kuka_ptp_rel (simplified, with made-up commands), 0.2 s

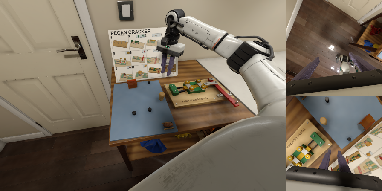R joints 85 53 -72 69 -98 102 86, 541 -419 89, 0 0 -100, 94 33 0, 28. L joints 146 73 -123 118 113 -102 62, 347 349 190, 0 0 -100, 33 -94 0, 128. Torso joints 325. Base. Head -29 46. Camera 140 -40 445, 61 -34 -72, -49 -87 0

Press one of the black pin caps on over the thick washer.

R: PTP_REL {A1 0.46, A2 -6.68, A3 -0.48, A4 -3.93, A5 -1.05, A6 -0.42, A7 2.66}
